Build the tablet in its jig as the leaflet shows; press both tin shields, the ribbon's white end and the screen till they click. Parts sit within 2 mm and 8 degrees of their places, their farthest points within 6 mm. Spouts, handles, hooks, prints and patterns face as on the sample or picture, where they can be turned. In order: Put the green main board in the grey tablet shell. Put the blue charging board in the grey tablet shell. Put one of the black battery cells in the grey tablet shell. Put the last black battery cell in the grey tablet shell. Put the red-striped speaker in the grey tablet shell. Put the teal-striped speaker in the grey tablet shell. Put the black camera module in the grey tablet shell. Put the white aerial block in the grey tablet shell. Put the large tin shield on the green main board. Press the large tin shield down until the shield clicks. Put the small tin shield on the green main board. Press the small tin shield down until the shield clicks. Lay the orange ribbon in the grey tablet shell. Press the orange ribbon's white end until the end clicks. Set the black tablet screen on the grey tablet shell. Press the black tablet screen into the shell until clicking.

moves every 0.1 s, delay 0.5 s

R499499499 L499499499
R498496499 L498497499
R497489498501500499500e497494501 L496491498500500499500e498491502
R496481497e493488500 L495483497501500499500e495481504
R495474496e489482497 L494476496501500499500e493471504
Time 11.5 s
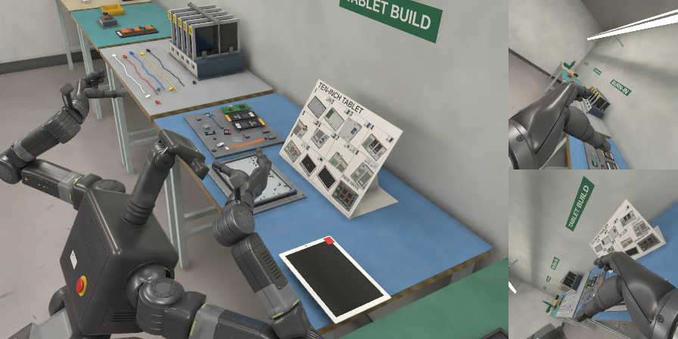C533 R491656503455492589589499545096t515488623i521606624m504606625r487607622l472604602e526715405 L394642584575503567564526427096t515512623i521394624m504394625r487393622l472396602e319697558

R496472498500500499500e488479497 L488469493501500498500e491469499
R498470499e489476498 L480460488502500495500e488472494
R500475499e489480496 L478463487503500495500e487478493
R500478499e488482495 L478467487503500495500e488481493
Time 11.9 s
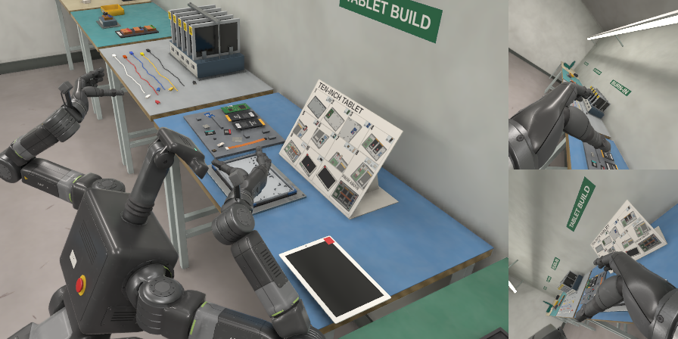C533 R490652502455491589589498545096t515488623i521606624m504606625r487607622l472604602e525712405 L393638583575502567564526427096t515512623i521394624m504394625r487393622l472396602e318693559

R500479500e488481494 L479469487503500495500e488482494
R500477500e488480495 L477467487503500495500e488481493
R501478500e488480495 L478468487503500496500e488481493
R501478500e488481495 L479469488503500496500e488481494
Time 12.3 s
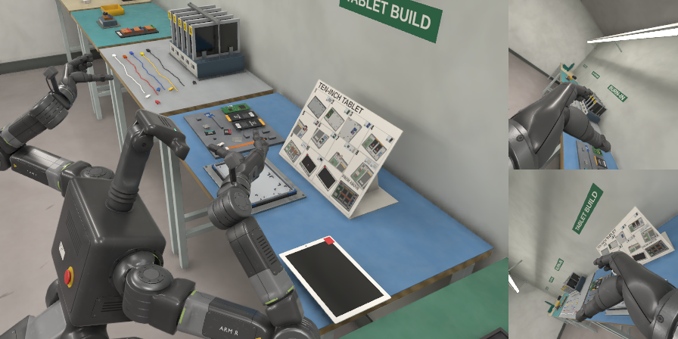C533 R489641501455492589589497545096t515488623i521606624m504606625r487607622l472604602e520703404 L386624580575496567565524428096t515512623i521394624m504394625r487393622l472396602e314682557

R500479500e488481494 L480471489502500496500e489481495
R501479500e488480495 L481470489502500495500e489481495
R502480500500500501500e489481496 L482471489502500496500e490481495
R503480501e490481497 L483472489502500496500e490482494
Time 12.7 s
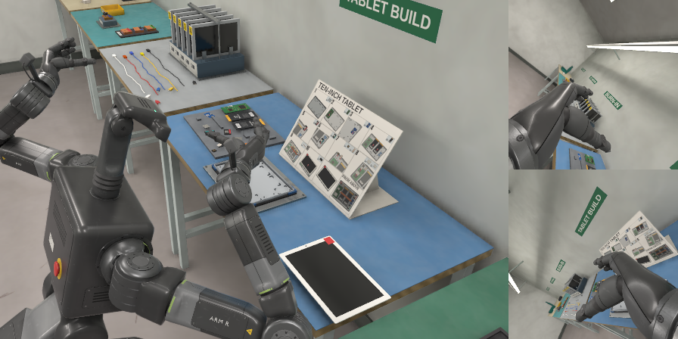C533 R489632502455492589589497545096t515488623i521606624m504606625r487607622l472604602e515695402 L377611575574489566567523429096t515512623i521394624m504394625r487393622l472396602e309675555

R503481501e490481498 L483474490502500497500e491483495
R503483501e490483497 L485476492502500497500e492484497
R503489501499500501500e489487496 L490482494502500498500e493486499
R503495502e492494498 L496490497e496492500
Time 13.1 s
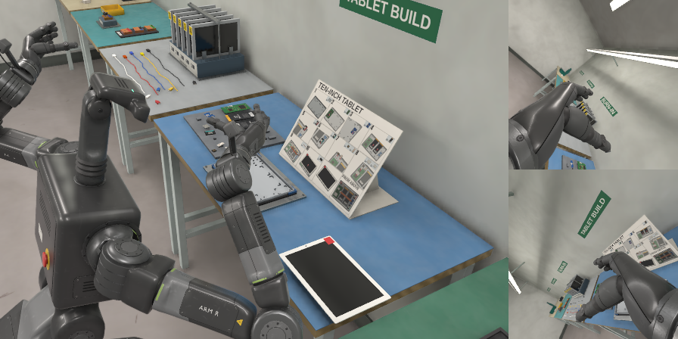C533 R489624502455492589589497545096t515488623i521606624m504606625r487607622l472604602e511687400 L369599570573482566568521430096t515512623i521394624m504394625r487393622l472396602e304667552

R503499501
hold
hold
R501498500
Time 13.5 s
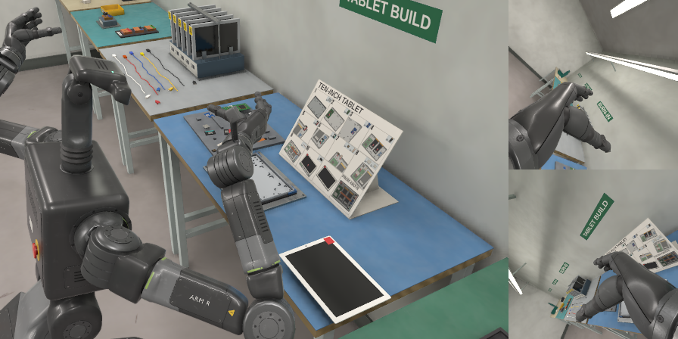C533 R490617502454492589589498546096t515488623i521606624m504606625r487607622l472604602e507681399 L363589567572478565569520430096t515512623i521394624m504394625r487393622l472396602e301660551

hold
B502500501
B511500508
B526500519
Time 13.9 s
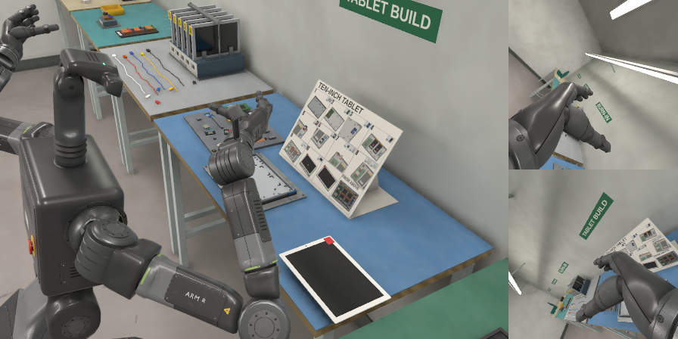C533 R491618502455492589589499545096t515488623i521606624m504606625r487607622l472604602e506681398 L363589567572477565569520430096t515512623i521394624m504394625r487393622l472396602e301660551

B541500529
B551501536
B556501539
R499499500500500500500 L499499500500500499500 B554501538
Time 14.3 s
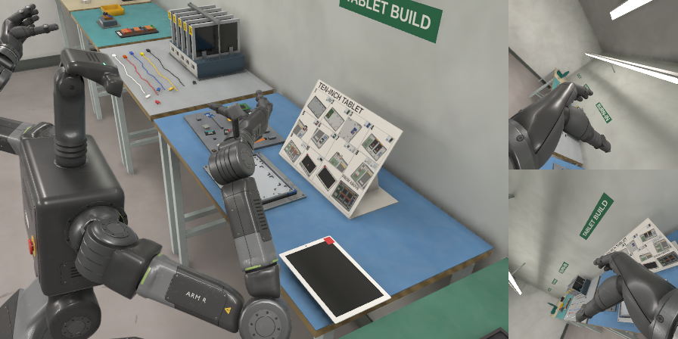C533 R491617503454492588589498546096t515488623i521606624m504606625r487607622l472604602e508681400 L362589566572477566570520431096t515512623i521394624m504394625r487393622l472396602e301660551

B548501534
B535501526
B520500515
hold
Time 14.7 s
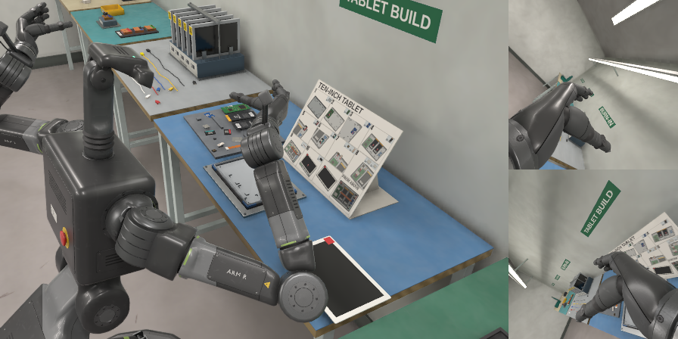C533 R506618525445492583584499555096t515488623i521606624m504606625r487607622l472604602e531681423 L372589575565478573576520438096t515512623i521394624m504394625r487393622l472396602e310659552

hold
hold
hold
hold
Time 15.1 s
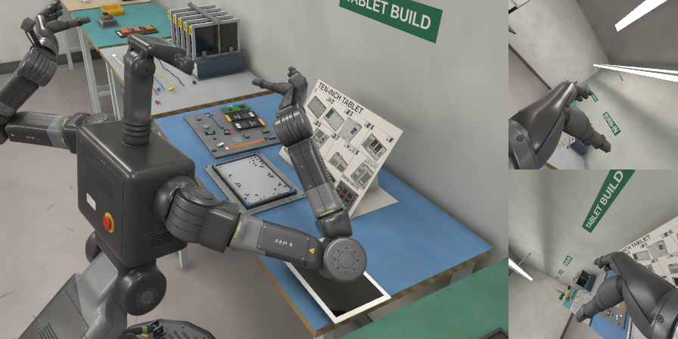C533 R514618543439492579579499561096t515488623i521606624m504606625r487607622l472604602e548681443 L377589582559477578581520444096t515512623i521394624m504394625r487393622l472396602e317660553

hold
hold
hold
hold
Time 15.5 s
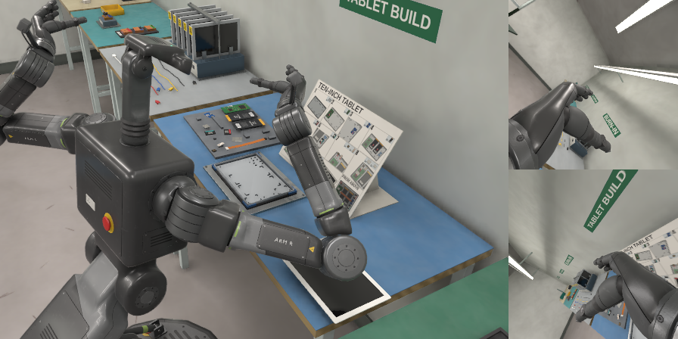C533 R512617541439492579579499561096t515488623i521606624m504606625r487607622l472604602e547681442 L374589580559477578581519445096t515512623i521394624m504394625r487393622l472396602e317660553

R501500500 Li499500500m500505500r500501500
Li497500500m500529496r500518501l500505503
Li495500500m501554477r501547490l503533506
Li495500500m502553460r502563461l507560489
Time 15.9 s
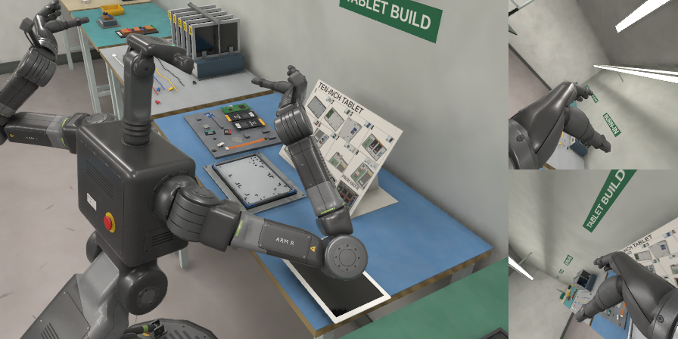C533 R513617541439492579579499561096t515488623i521606624m504606625r487607622l472604602e547681442 L375589580559477578581520444096t515512623i521394624m504394625r487393622l472396602e317660553

Lm502532455r502545449l507558460
Lr501519457l502531454
Lm500501489l501506471
Lm500501496r501500494l500499489
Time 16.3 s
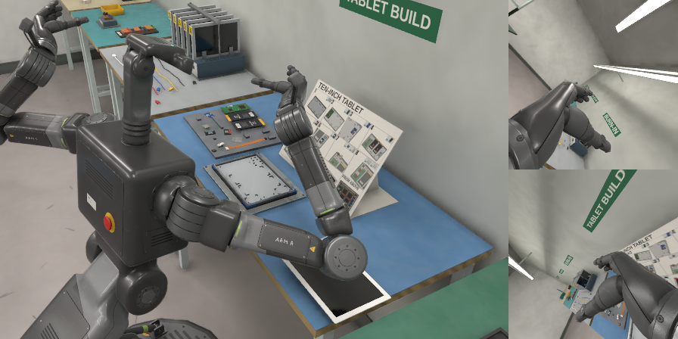C533 R513618541439492579579499561096t515488623i521606624m504606625r487607622l472604602e547681442 L375589580559477578581519444088t515512623i518395624m504424620r488414622l472405607e317660553

Lr501500498l501499496
Lr500500498
hold
Ll500500499
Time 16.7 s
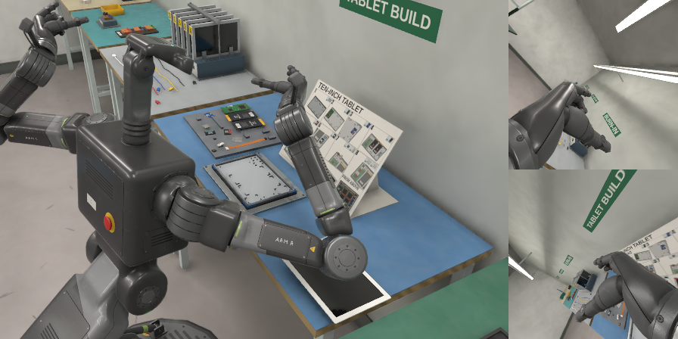C533 R513618541439492579579499561096t515488623i521606624m504606625r487607622l472604602e547681442 L375589580559477578581519445072t515512623i515395624m506456576r489460569l478462564e317660553

hold
hold
hold
hold
hold
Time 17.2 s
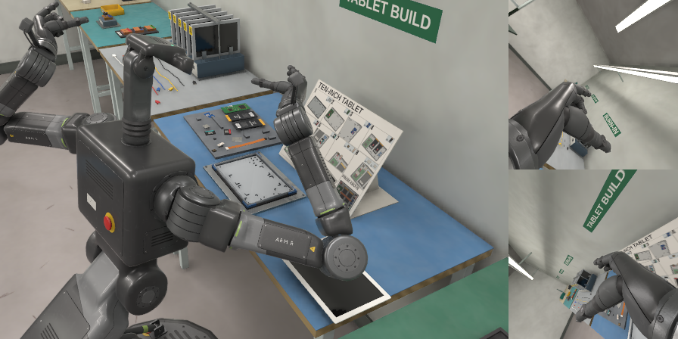C533 R513617541439492579579499561096t515488623i521606624m504606625r487607622l472604602e547681442 L375589580559477578581519445072t515512623i515395624m506457574r490460566l478461560e317660553

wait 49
B501507500
B504521500
B507534500
B508538500
B507531500
B503515500
L506496491
hold
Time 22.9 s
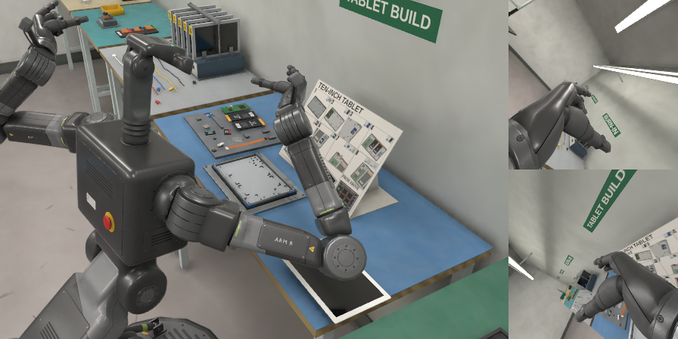C533 R512617544439491579579499561096t515488623i521606624m504606625r487607622l472604602e544681449 L374588583559477577581520445072t515512623i515395624m506457574r490460566l478461560e314660561

hold
hold
hold
hold
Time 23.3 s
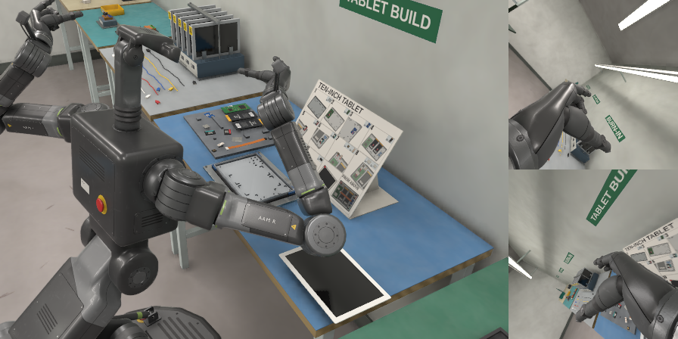C533 R504618558439492579579499561096t515488623i521606624m504606625r487607622l472604602e539681456 L366590597559477578581519444072t515512623i515395624m506457574r490460566l478461560e309659567

hold
hold
hold
hold
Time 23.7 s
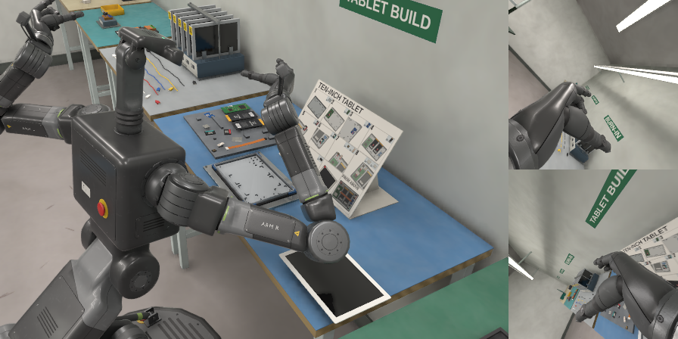C533 R506618555439492579579499561096t515488623i521606624m504606625r487607622l472604602e540681456 L368589594559477578581520445072t515512623i515395624m506457574r490460566l478461560e310660567

hold
hold
hold
hold
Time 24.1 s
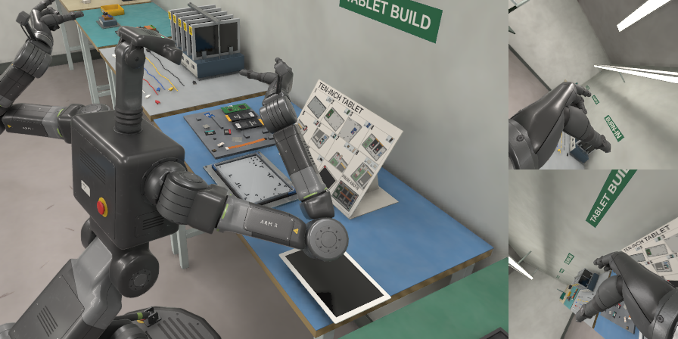C533 R506617555439492579579499561096t515488623i521606624m504606625r487607622l472604602e540681456 L368589594559477577581520444072t515512623i515395624m506457574r490460566l478461560e310660568

R504502497498500499500 L502498506498502500500t500498501i500508502
R508506493496501497500 L503496514496505499500t500493502i500513502
R516513486493502494500 L505494528492509499500t500488501i500516497
R521519481491502491500 L507493540488512499500t500487501i500512494
R525521477489502489500 L511494549486514499500i500511487
R525521477489502489500 L515497552486514499500t500495499i501511485
R525521478489503489500 L518500554485513499500t500498497i501510489
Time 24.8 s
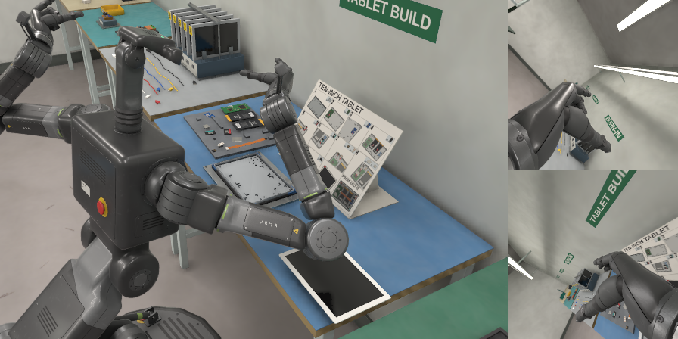C533 R506618555439494579579499561096t515488623i521606624m504606625r487607622l472604602e540680454 L368588596560478577580518443069t515511623i515399625m506457574r490460566l478461560e310659569

R525522478489503489500 L521503555485512500500t500494492i501510495
R525522477489503488500 L525506555486511501500t501489483i501509499
R524522477488503488500 L528509553486511502500t501489484i501505500
R524521477489503488500 L531512550487510503500t501490489i501505500
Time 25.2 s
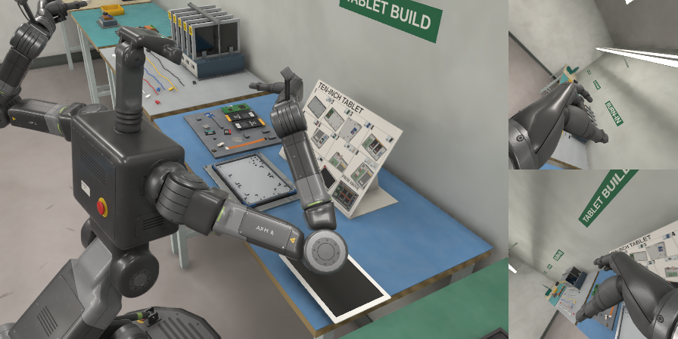C533 R514626547442511580581497559096t515488623i521606624m504606625r487607622l472604602e536677437 L372587612573489568569507428045t515497625i515418616m506457574r490460566l478461560e314658582

R524522477489503489500 L532515549487509503500t501491496i501505500
R524522478489503489500 L534518546488508503500t501489499i500504500
R524522478489503489500 L536520543488507504500t500496500i500502499
R524522478489503488500 L537522541489507505500t500493498i501509496m500500498r500500498l501500498
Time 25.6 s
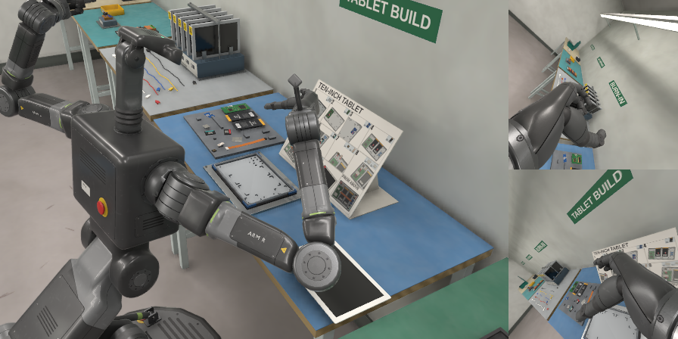C533 R524636537449532579582492556096t515488623i521606624m504606625r487607622l472604602e530673423 L381589633583502555555491417029t516487614i517430608m506457574r490460566l478461560e320655593

R523522478489503488500e471451469 L538524539489507506500t500499500i500501500m500499500r501500500l501500500
R523522478489503488500e469448473 L538526536489506506500t501497500i500499501r500500501
R524522477490504488500e472457481 L539529534489506506500t500498500i500500501r500500501
R524523477490504488500e479472489 L540531532490505507500t500498500i499498501m500500501
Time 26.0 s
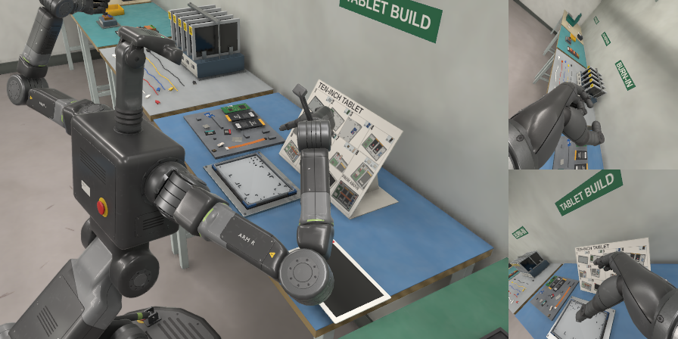C533 R534645528459552575583488554096t515488623i521606624m504606625r487607622l472604602e523666411 L394596652589515542545478413015t517475607i518435608m506457574r490460566l478461560e327653603

R523522477490503488500 L541532530491505507500i500499500
R523522477489503488500 L541533527491505508500
R523523477489504488500 L540536525491505508500i500499500
R523523478490504488500 L539537521492504509500
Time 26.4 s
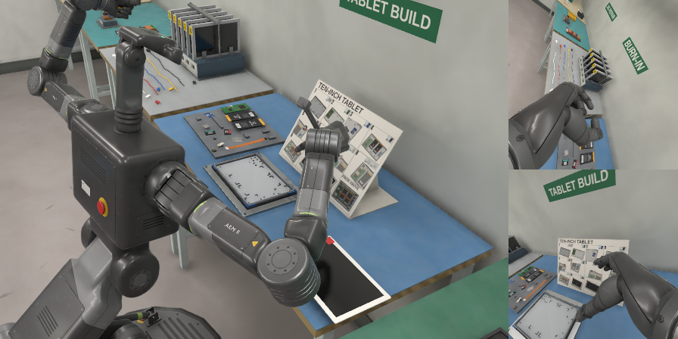C533 R544655519472568567583482553096t515488623i521606624m504606625r487607622l472604602e512647401 L409607667591528530538468414011t518472606i518437607m506456574r490460566l479461559e341654616

R522523478490503488500 L539539520493504509500
R522522478490503488500 L539540518493504510500
R522523478490504488500 L538542516493504510500
R523523477490504488500 L537543513494504511500e528505507
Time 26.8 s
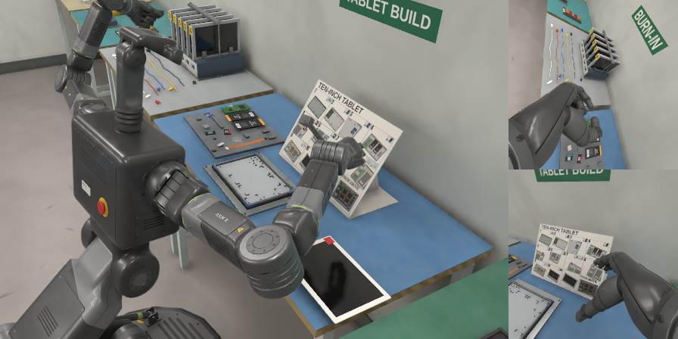C533 R554665509487581557582476552096t515488623i521606624m504606625r487607622l472604602e505640398 L426621678590541518535460415009t517470606i518436607m506456574r490460566l479461560e356658625

R522523478490503487500 L536544512495504512500
R522523477490503487500 L534545510495504513500
R522524478490503488500 L533547508495504513500
R522523478490504488500 L532548507496504514500
